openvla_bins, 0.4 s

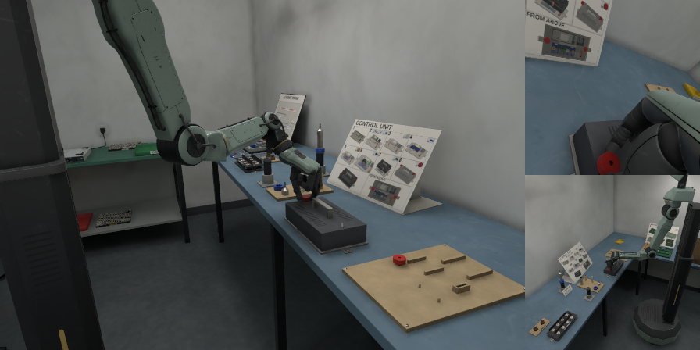R 145 67 1118, 5 96 28, 90 8 -43, 9, tips 10 36 147, 22 76 150, 8 53 77, -13 50 69. Base. Camera 1255, -5 -96 -27

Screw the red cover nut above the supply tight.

128 128 127 128 134 129 0 129 128 128 128 129 129 128 128 128 128 128 128 128 128 128
